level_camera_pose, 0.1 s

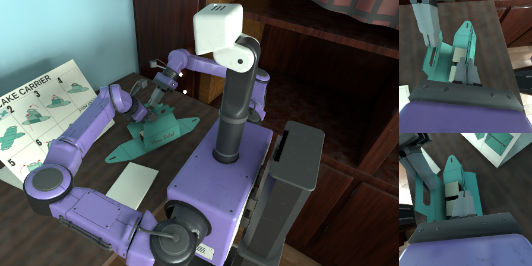R -150 620 884, -49 71 -52, -64 11 76, 2. L -133 614 786, 50 71 50, 65 8 -76, 6. Base. Camera 1525, 4 66 75, 100 -7 0
R463655471451571448436511576002 L467653446550571550565508424006 B500500500

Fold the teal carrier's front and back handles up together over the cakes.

R464654470443571458435493576000 L466654447561570537564484425000
